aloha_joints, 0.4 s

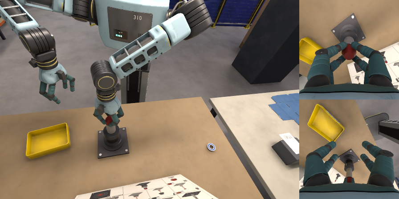R joints 123 53 -125 117 -76 75 72, 423 -212 1081, 0 0 -100, -96 27 0, 59, tips 19 -38 131, 19 38 131, -19 38 131, -19 -38 131. L joints 117 3 -130 83 -54 60 137, 483 1 1040, 0 0 -100, 23 97 0, 8, tips 19 12 129, 19 -13 129, -19 -14 130, -19 14 130. Torso joints 800. Base. Camera 814 144 1544, -69 0 -73, -12 99 11
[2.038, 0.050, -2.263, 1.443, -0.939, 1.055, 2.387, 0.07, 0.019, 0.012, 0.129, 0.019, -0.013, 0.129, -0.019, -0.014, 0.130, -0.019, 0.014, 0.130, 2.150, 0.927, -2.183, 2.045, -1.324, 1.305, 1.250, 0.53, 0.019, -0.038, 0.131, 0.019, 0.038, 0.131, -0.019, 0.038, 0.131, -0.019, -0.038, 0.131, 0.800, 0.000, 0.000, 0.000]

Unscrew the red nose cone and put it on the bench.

[2.036, 0.053, -2.256, 1.438, -0.942, 1.066, 2.358, 0.10, 0.019, 0.014, 0.129, 0.019, -0.015, 0.130, -0.019, -0.017, 0.130, -0.019, 0.016, 0.130, 2.150, 0.927, -2.183, 2.045, -1.324, 1.305, 1.249, 0.54, 0.019, -0.038, 0.131, 0.019, 0.038, 0.131, -0.019, 0.038, 0.131, -0.019, -0.038, 0.131, 0.801, 0.000, 0.000, 0.000]
